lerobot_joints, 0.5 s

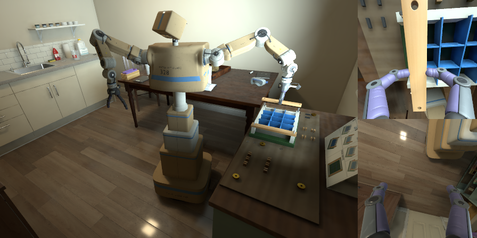R joints -38 136 19 129 -46 10 67, 295 -367 148, 0 0 -100, 0 100 0, 126, tips 0 -74 146, 0 74 147. L joints 40 122 -87 84 -49 29 -133, 23 715 137, 0 -1 -100, 96 -28 1, 28, tips 0 23 129, 0 -21 130. Torso joints 519. Base. Camera 1321 432 713, -82 -28 -49, -29 96 -6
{"right_j1.pos": -38.1, "right_j2.pos": 136.1, "right_j3.pos": 18.9, "right_j4.pos": 129.4, "right_j5.pos": -46.2, "right_j6.pos": 9.6, "right_j7.pos": 66.9, "right_grip.pos": 100, "right_thumb_x.pos": 0.0, "right_thumb_y.pos": -74.4, "right_thumb_z.pos": 146.1, "right_index_x.pos": 0.0, "right_index_y.pos": 73.6, "right_index_z.pos": 146.7, "left_j1.pos": 39.8, "left_j2.pos": 122.4, "left_j3.pos": -86.9, "left_j4.pos": 84.2, "left_j5.pos": -48.9, "left_j6.pos": 29.1, "left_j7.pos": -132.8, "left_grip.pos": 22, "left_thumb_x.pos": 0.0, "left_thumb_y.pos": 23.3, "left_thumb_z.pos": 129.3, "left_index_x.pos": 0.0, "left_index_y.pos": -21.4, "left_index_z.pos": 129.8, "t1.pos": 519.2, "forward.pos": 0.0, "left.pos": 0.0, "turn_left.pos": 0.0}

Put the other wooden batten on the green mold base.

{"right_j1.pos": -38.1, "right_j2.pos": 136.1, "right_j3.pos": 18.9, "right_j4.pos": 129.3, "right_j5.pos": -46.3, "right_j6.pos": 9.6, "right_j7.pos": 66.8, "right_grip.pos": 100, "right_thumb_x.pos": 0.0, "right_thumb_y.pos": -74.4, "right_thumb_z.pos": 146.1, "right_index_x.pos": 0.0, "right_index_y.pos": 73.6, "right_index_z.pos": 146.8, "left_j1.pos": 41.8, "left_j2.pos": 119.9, "left_j3.pos": -93.5, "left_j4.pos": 79.0, "left_j5.pos": -45.2, "left_j6.pos": 30.7, "left_j7.pos": -134.3, "left_grip.pos": 11, "left_thumb_x.pos": 0.0, "left_thumb_y.pos": 10.8, "left_thumb_z.pos": 123.3, "left_index_x.pos": 0.0, "left_index_y.pos": -2.2, "left_index_z.pos": 120.4, "t1.pos": 519.2, "forward.pos": -0.2, "left.pos": 0.0, "turn_left.pos": 0.0}
